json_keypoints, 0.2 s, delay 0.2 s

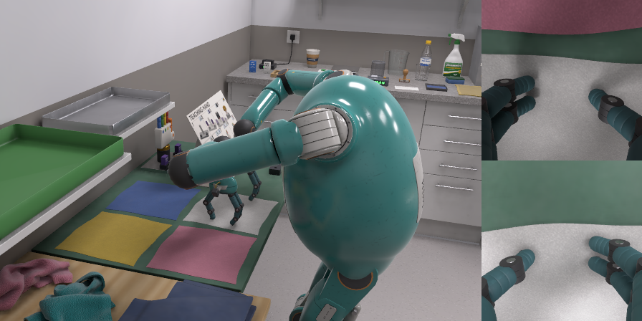R 340 -209 22, 0 0 -100, -100 3 0, 55, tips 0 -36 146, 12 35 147, -12 35 147. L 343 -22 20, -2 0 -100, 100 -4 -2, 54, tips 0 36 146, 12 -35 147, -12 -35 147. Base. Camera -131 1350 776, 27 -89 -36, -95 -31 3
{"right": {"points": [340.1, -208.8, 142.1, 376.9, -210.4, 22.0, 302.5, -208.2, 22.3], "thumb": [0.0, -36.4, 145.6], "index": [11.5, 35.2, 146.8], "middle": [-11.5, 35.2, 146.7]}, "left": {"points": [346.2, -22.0, 140.0, 380.5, -23.8, 19.2, 306.3, -21.1, 20.9], "thumb": [0.0, 36.4, 145.6], "index": [11.5, -34.9, 146.8], "middle": [-11.5, -34.9, 146.8]}, "base": [0.0, 0.0, 0.000]}

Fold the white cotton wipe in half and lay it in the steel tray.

{"right": {"points": [339.9, -208.8, 137.3, 376.8, -210.4, 17.2, 302.2, -208.2, 17.4], "thumb": [0.0, -36.8, 145.5], "index": [11.5, 35.7, 146.8], "middle": [-11.5, 35.4, 146.6]}, "left": {"points": [346.3, -22.0, 133.7, 380.9, -23.4, 12.9, 306.1, -21.4, 14.7], "thumb": [0.0, 36.9, 146.0], "index": [11.5, -35.3, 146.8], "middle": [-11.5, -35.3, 146.8]}, "base": [0.0, -0.1, 0.000]}
